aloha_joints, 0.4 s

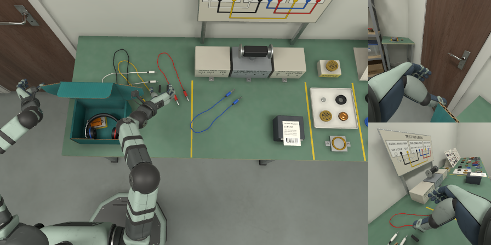R joints 139 13 26 91 54 16 80, 673 -284 222, 83 13 -55, 14 -99 -1, 66, tips 12 0 105, 18 78 105, 3 78 105, -10 79 102. L joints 125 23 54 82 70 30 65, 692 259 219, 83 -14 -54, -17 -99 0, 66, tips 13 0 105, 17 -79 105, 3 -79 105, -11 -79 103. Torso joints 669. Base. Camera 230 -389 1260, 27 1 -96, 1 -100 0
[2.180, 0.404, 0.947, 1.430, 1.217, 0.528, 1.132, 0.82, 0.013, 0.000, 0.105, 0.017, -0.079, 0.105, 0.003, -0.079, 0.105, -0.011, -0.079, 0.103, 2.433, 0.230, 0.455, 1.595, 0.942, 0.277, 1.393, 0.81, 0.012, 0.000, 0.105, 0.018, 0.078, 0.105, 0.003, 0.078, 0.105, -0.010, 0.079, 0.102, 0.669, 0.000, 0.000, 0.000]

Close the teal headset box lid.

[2.181, 0.405, 0.948, 1.433, 1.219, 0.528, 1.134, 0.82, 0.013, -0.001, 0.105, 0.017, -0.078, 0.105, 0.003, -0.079, 0.105, -0.011, -0.080, 0.103, 2.373, 0.156, 0.477, 1.506, 0.964, 0.244, 1.403, 0.82, 0.012, 0.000, 0.105, 0.018, 0.079, 0.106, 0.004, 0.079, 0.105, -0.011, 0.080, 0.102, 0.669, 0.000, 0.000, 0.000]
